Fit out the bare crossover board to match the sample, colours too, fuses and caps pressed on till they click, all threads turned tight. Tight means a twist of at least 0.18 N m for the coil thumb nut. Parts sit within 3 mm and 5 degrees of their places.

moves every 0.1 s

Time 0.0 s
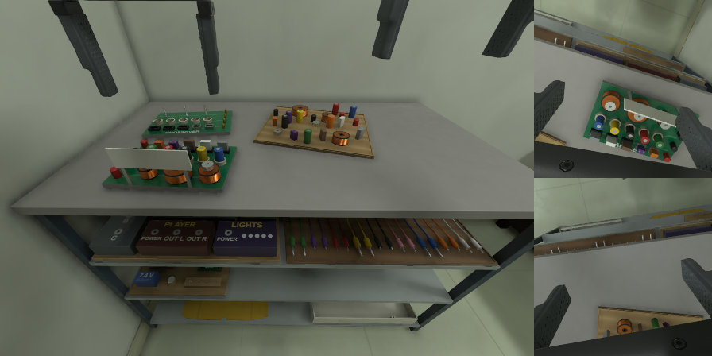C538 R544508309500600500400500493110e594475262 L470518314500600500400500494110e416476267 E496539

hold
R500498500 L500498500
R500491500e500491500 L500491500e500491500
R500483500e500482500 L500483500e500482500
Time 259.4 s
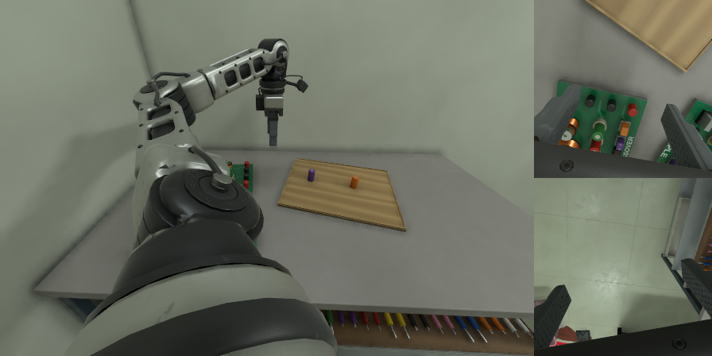C533 R590510204500600500470500595110e556477143 L505561395500600500505500400081e454525348 E572533

hold
hold
hold
hold
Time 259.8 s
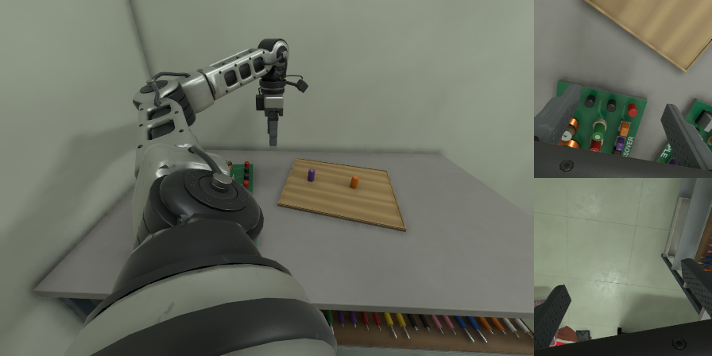C533 R590510204500600500470500595110e556477143 L505561395500600500505500400081e454525348 E572533

done
